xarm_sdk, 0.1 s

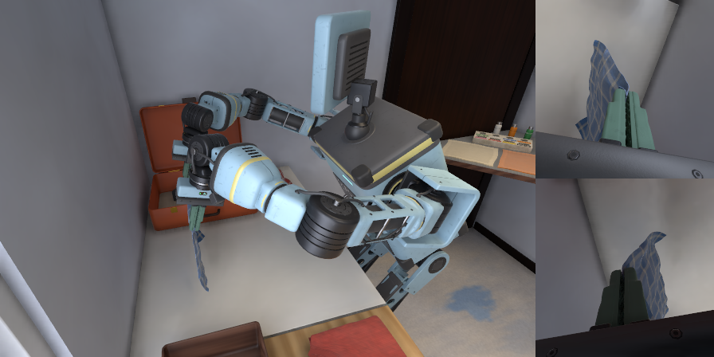R 637 -132 294, 31 1 -95, -95 -4 -31, 2. L 625 110 294, 30 1 -95, 95 5 30, 2. Base. Camera 583 745 773, -20 -84 -50, -97 26 -3
right.set_servo_cartesian([636.7, -132.1, 293.6, -162.1, 0.0, -87.5])
right.set_gripper_position(18)
left.set_servo_cartesian([624.6, 110.4, 293.9, 162.3, 0.1, 93.0])
left.set_gripper_position(17)
base.move(0.0, 0.0, 0.0)

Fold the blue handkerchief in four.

right.set_servo_cartesian([637.2, -131.2, 296.6, -162.0, 0.1, -87.8])
right.set_gripper_position(41)
left.set_servo_cartesian([626.3, 110.2, 296.7, 162.1, 0.1, 93.1])
left.set_gripper_position(39)
